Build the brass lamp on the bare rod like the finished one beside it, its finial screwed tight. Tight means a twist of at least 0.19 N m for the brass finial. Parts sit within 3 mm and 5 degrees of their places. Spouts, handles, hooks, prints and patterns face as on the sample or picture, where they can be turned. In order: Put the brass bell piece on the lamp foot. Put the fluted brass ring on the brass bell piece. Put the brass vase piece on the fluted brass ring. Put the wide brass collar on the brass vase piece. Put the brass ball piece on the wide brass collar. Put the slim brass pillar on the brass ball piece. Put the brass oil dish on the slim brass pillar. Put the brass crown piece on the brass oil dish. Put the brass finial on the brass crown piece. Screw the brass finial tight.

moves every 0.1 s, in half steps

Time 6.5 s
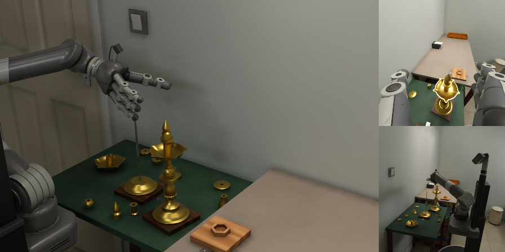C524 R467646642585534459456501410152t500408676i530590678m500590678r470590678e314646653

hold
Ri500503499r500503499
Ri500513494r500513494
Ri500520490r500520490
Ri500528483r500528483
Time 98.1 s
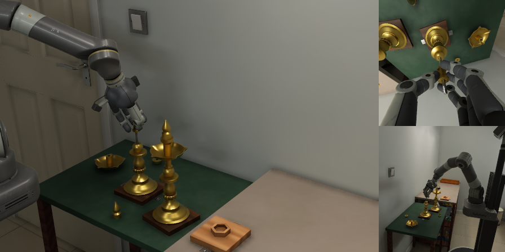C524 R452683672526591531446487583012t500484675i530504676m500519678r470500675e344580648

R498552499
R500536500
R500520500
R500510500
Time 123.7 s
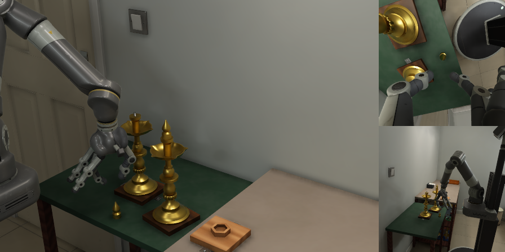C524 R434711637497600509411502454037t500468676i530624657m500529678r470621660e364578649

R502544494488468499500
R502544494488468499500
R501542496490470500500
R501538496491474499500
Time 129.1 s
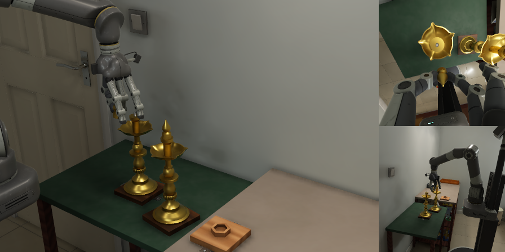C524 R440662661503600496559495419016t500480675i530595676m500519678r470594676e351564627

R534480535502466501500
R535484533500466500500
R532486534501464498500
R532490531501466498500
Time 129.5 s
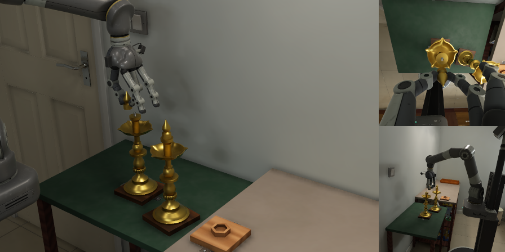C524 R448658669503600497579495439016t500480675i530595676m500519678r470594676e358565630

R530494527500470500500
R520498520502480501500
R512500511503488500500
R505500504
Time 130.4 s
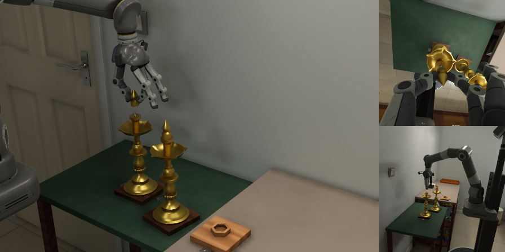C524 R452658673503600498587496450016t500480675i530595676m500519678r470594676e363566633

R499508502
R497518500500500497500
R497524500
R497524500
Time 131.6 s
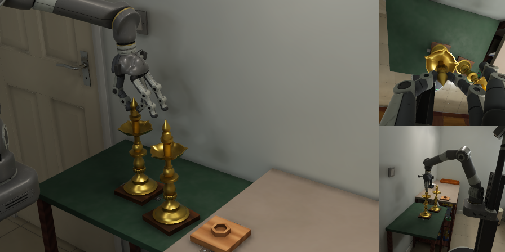C524 R452666673504600498586495449016t500480676i530595676m500519678r470594676e362568636

R502500501500542500500
R502500501500568500500
R502500501500590500500
R503502500500600500500
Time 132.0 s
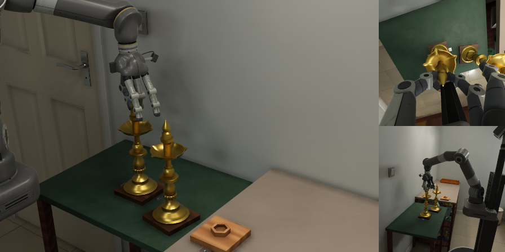C524 R452666673502600495544495410016t500480675i530595676m500519678r470594676e361572641

R503500500500602500500
R503500500500602500500
R503502500500602500500
R502500497500600500500
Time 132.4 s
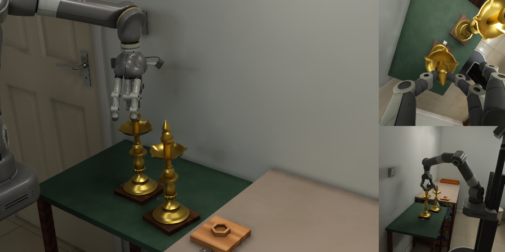C524 R452666673499600495467495406016t500480676i530595676m500519678r470594676e360577647

R502500497500600500500
R502502497500600500500
R502500497502600501500e500518517
R500500497502600501500
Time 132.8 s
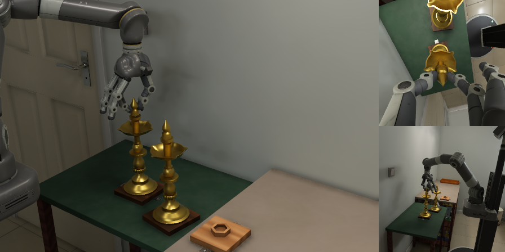C524 R452666673496600498411495455016t500480676i530595676m500519678r470594676e360580651

R500502497500602500500
R500502497500602500500
R500500497500600500500
R500500497500600500500
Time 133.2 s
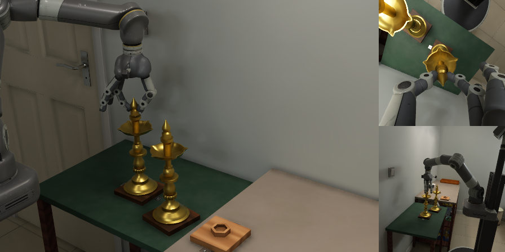C524 R452666673496600502405496531016t500480676i530595676m500519678r470594676e359582653

R498500496500600500500
R497500498502600501500
R497500498502600501500
R497500498500600500500e485516514
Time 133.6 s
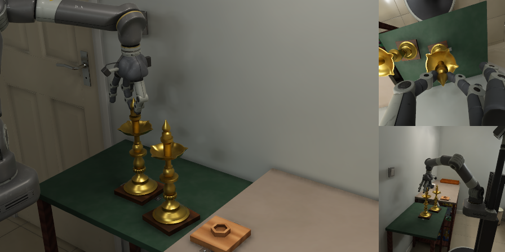C524 R452666672498600505454495589016t500480676i530595676m500519678r470594676e357584654

R497500500500600500500
R497500500500598500500
R497500500502596501500
R497500500502596501500
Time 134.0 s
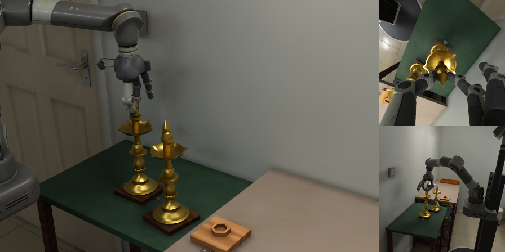C524 R452666672502600505528494596016t500480676i530595676m500519678r470594676e353587657

R497500500500592500500
R499500502500562500500
R499500502500524500500
hold
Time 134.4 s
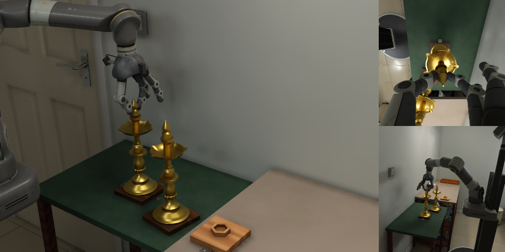C524 R452666672504600504561495579016t500480676i530595676m500519678r470594676e351588658

hold
R499502502t500511496m500482493
R499502502500494500500t500502499m500497499
R499502502500484500500t500499500m500501500
R500502500500470500500t500497500m500502500
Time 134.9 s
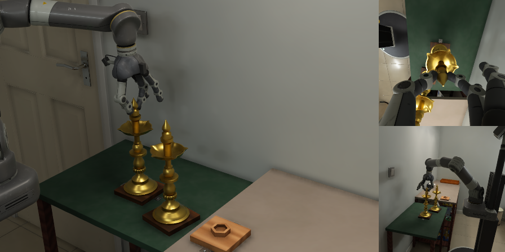C524 R452666672504600504557495582019t500478676i530595676m500521678r470594676e352588658

R500502500500442500500t500497500m500503500e514472478
R500502500499416502500t500495500i500505498m500504500r500506497
R501500498500406500500t500495500i500515492m500504500r500516491
R503500500500404500500i500517491m500502500r500520489
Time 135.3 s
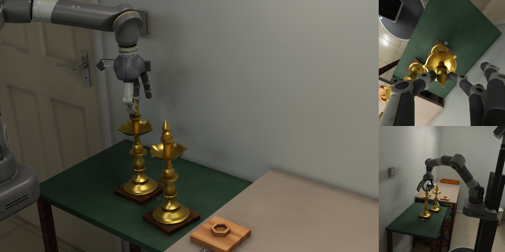C524 R452667672501600505504495600028t500474676i530600673m500525678r470600673e355583653

R501498498500402500500t500498500i500516490r500520488
R503498500500402500500i500514490r500514490
R503500500500400500500i500512491r500509493
R502500501500400500500i500509493
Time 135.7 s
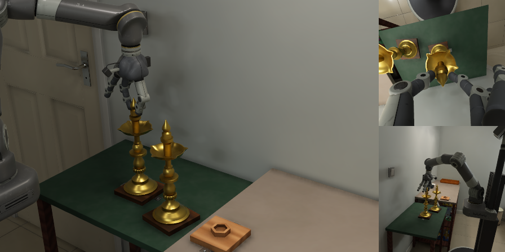C524 R452666672497600504433495574030t500472676i530620661m500525678r470620661e359580650

R502500501500400500500r500505496
R501500498500400500500
R500500500500400500500i500501499
R502500501500400500500r500501499
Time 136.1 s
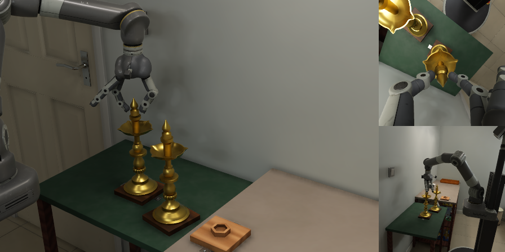C524 R452667672495600500400495506030t500472676i530624657m500525678r470623658e362577647

R500500503500400500500r500502498e503494492
R499500502500400500500
R499500502500400500500
R499498502501400498500
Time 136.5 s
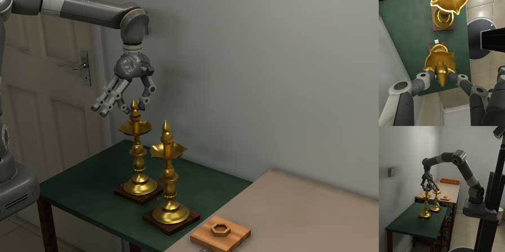C524 R452667673496600496425494434030t500472676i530624657m500525678r470623659e364575645

R500498500501400498500
R499500502500400500500
R499500502500402500500
R500500500500406500500e497486483
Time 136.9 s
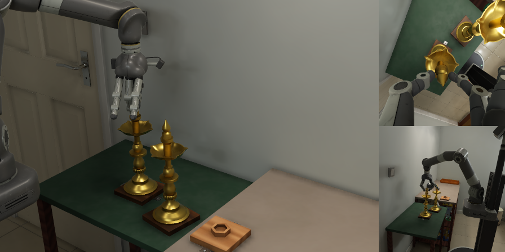C524 R452667673499600495492495400030t500472676i530624657m500525678r470623659e365571640

R498500499500412500500
R497500500500414500500e498486479
R498500499500406500500
R498500499501402498500
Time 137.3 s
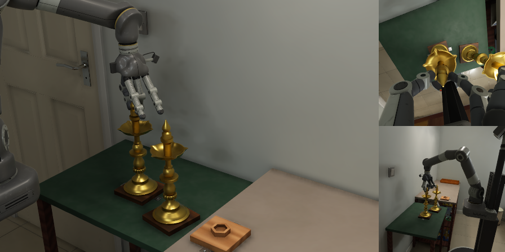C524 R452667673503600495559495419030t500472676i530624657m500525678r470623659e365568635

R500498500501400498500
R498498499500400500500
R498500499500400500500
R501500498500408500500t500505500m500495500r500502498
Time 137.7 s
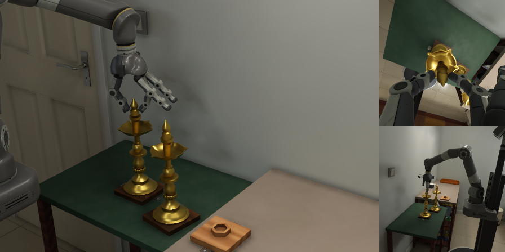C524 R451667673505600499599495484030t500472676i530624657m500525678r470623659e368563627

R501500498500440500500
R498500499500472500500t500505500m500495500
R497500500500490500500t500505500m500495500
R500500500500502500500t500503499i500499501m500493498r500502498
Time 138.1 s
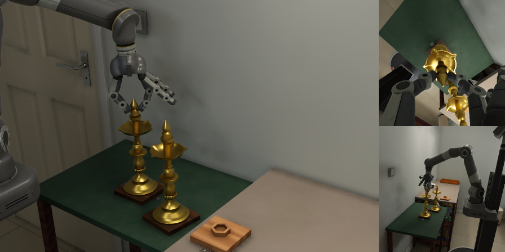C524 R451666673505600501599495514022t500477676i530624657m500522679r470622660e370562624

R500500500500510500500t500503499i500496503m500492497r500500499
R500500500500524500500t500505498i500494505m500490496r500499500
R500500500500556500500i500494505m500491497e485510524
R499500502500586500500i500496504m500492498r500502498
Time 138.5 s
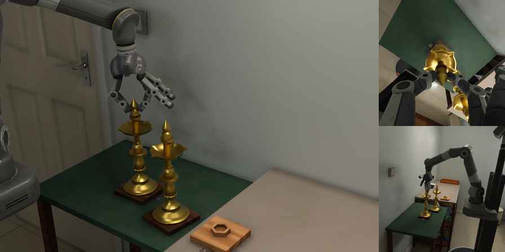C524 R452666673505600500599495490019t500477676i530619661m500520678r470616664e368563626

R500502503500598500500t500506498i500496503r500503497
R502502501500602500500t500506498m500490497r500503497
R502500501500604500500t500506498i500499501r500503498
R502502501500602500500t500507498i500497502m500489496
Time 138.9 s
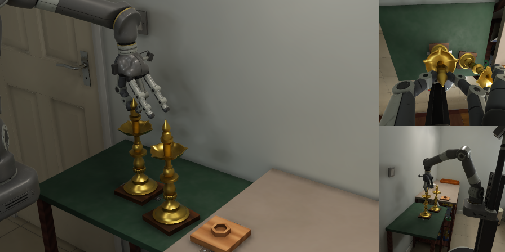C524 R452666673504600496564494423019t500478675i530616664m500520678r470614666e365567634

R502502501500602500500t500508498m500488496r500503497
R502502501500602500500i500498501m500487495r500501499
R503502500500604500500t500509497i500497502m500486495
R501502498500604500500t500509497i500496503m500484495r500502498e495524531
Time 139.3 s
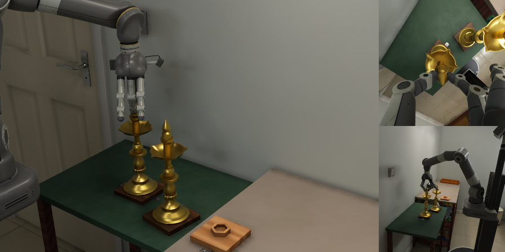C524 R452666673500600495490495401018t500478676i530613666m500519678r470613667e363572641

R501502498500602500500t500510496i500495503m500484494r500502498
R501502498500602500500t500511496i500496502m500483493r500502498
R501502498502602501500t500512496i500497502m500482493r500503498
R501502498502602501500t500512495i500497502m500481492
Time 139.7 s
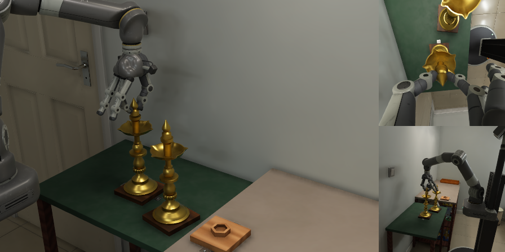C524 R452666673496600497422495438017t500478676i530607670m500519678r470610669e363576646

R501502498500602500500t500513495i500496502m500480492r500503498
R501502498500604500500t500514495i500496502m500479491
R500500497500604500500i500497502m500477491r500499501
R500500497500602500500t500515494i500497502m500476490r500498501
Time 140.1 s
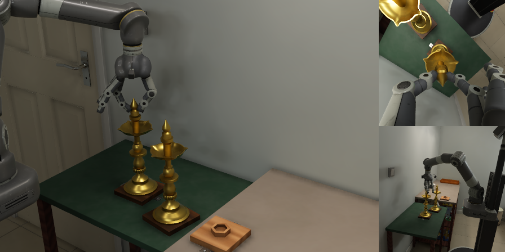C524 R452666673495600501401495513017t500479675i530603672m500519678r470612667e361578649

R500502497500602500500
R500502497500602500500t500517494i500497502m500475489r500498501e487516515
R500502497500602500500t500517493i500497501m500474488r500495503
R498500499500602500500t500518492i500497501m500472487r500493504
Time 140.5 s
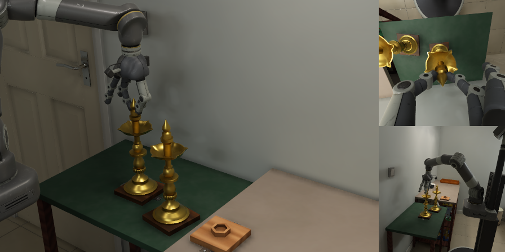C524 R452667673498600504439495579016t500479675i530600674m500519677r470609669e358581652

R498502499502602501500i500497501r500493504
R498502499502598501500t500518493i500497501r500494503
R497500500500598500500r500494503
R497500500499598502500e480528525
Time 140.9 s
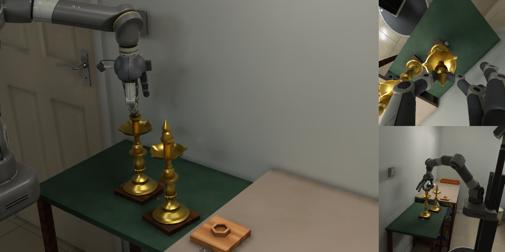C524 R452667673501600505512495599016t500479675i530596675m500519677r470601674e354584654

R497500500500596500500i500499501r500495502e481542536
R497502500500594500500
R497500500500568500500r500496501
R500500500500530500500
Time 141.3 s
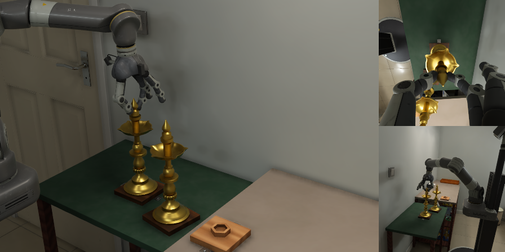C524 R452667673504600504571495571016t500479675i530595676m500519678r470595676e351590659

hold
hold
R500500500500496500500t500512495m500480492
R500500500500494500500t500504499m500494498
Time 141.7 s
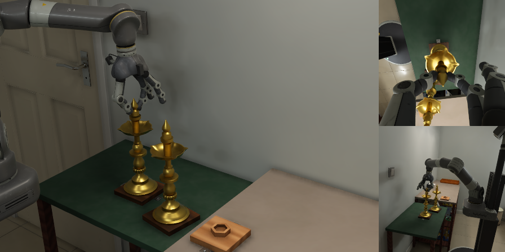C524 R452667673504600503572495569016t500479675i530595676m500519678r470594676e351590659

R500500500500486500500t500499500m500501500
R500502500500472500500t500498500m500502500
R500502500500442500500t500497500m500503500e507496498
R500500500499416502500t500496500m500503500
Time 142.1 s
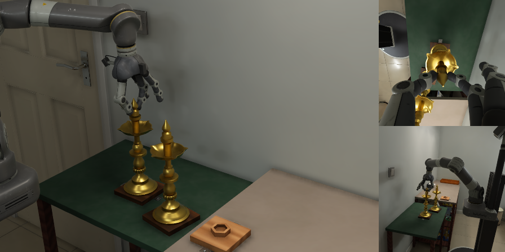C524 R451667673503600504552495585022t500477676i530595676m500522678r470594676e352589659

R501500498499406502500t500496500i500502499m500503500r500502499
R501500498500404500500i500504498r500504498
R501500498500404500500i500516491r500514493e514492495
R501500498500400500500i500517490m500501500r500522488
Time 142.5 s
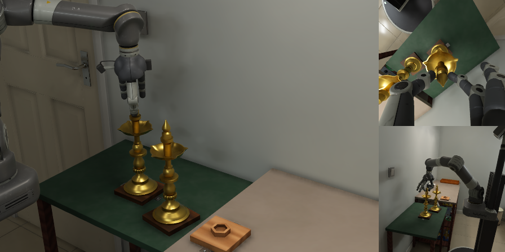C524 R452667672499600505482495598028t500473676i530600674m500525678r470599673e355586657

R502500501500398500500i500516490r500520488
R503500500500400500500i500515489r500514490
R503500500500400500500t500499500i500512491r500509493
R502500501500400500500r500506495e510496497
